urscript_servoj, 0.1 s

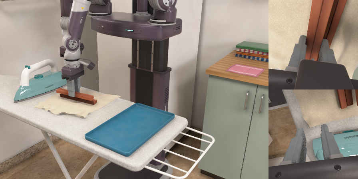R joints -11 25 47 107 -3 1 106, 328 -139 982, 0 0 -100, 100 -4 0, 30. L joints -31 61 16 84 0 18 -51, 427 -29 927, 1 -1 -100, -99 -15 -1, 27. Torso joints 892. Base. Camera 1226 852 1425, -76 -53 -38, -58 82 1
servoj([-0.1872, 0.4332, 0.8216, 1.8602, -0.0600, 0.0260, 1.8538]) # right
rq_move(174) # right
servoj([-0.5368, 1.0564, 0.2805, 1.4707, 0.0029, 0.3213, -0.8903]) # left
rq_move(181) # left
set_torso([0.892])
set_base([0.000, 0.000, 0.0000])

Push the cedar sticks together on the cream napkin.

servoj([-0.1871, 0.4342, 0.8212, 1.8582, -0.0606, 0.0274, 1.8544]) # right
servoj([-0.5695, 1.0315, 0.3106, 1.5172, 0.0086, 0.2750, -0.8630]) # left
rq_move(189) # left
